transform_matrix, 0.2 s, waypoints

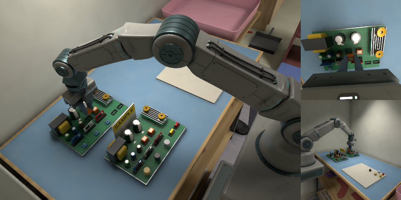R 703 174 75, 0 0 -100, -7 -100 0, 19. Base. Camera 164 503 774, 39 -52 -76, -84 -54 -6
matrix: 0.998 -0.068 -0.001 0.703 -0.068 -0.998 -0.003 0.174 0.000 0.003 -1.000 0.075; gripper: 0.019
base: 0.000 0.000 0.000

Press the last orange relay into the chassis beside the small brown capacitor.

matrix: 0.998 -0.063 0.003 0.708 -0.063 -0.998 -0.001 0.182 0.003 0.001 -1.000 0.054; gripper: 0.000
